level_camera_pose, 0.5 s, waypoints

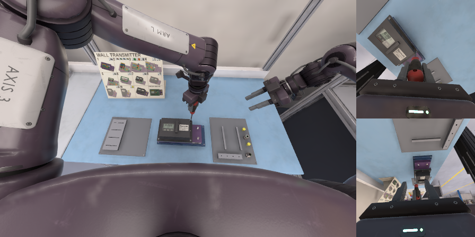R 323 429 324, -67 74 0, -1 -1 -100, 48. L 73 469 332, 1 100 0, 71 0 70, 33. Base. Head 0 60. Camera 692, 0 87 49, 100 0 0
R581607331433574500499499400048 L518617333501600500571500570033 B500500500 E500500

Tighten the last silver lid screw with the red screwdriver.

L518617333500600501592500460000
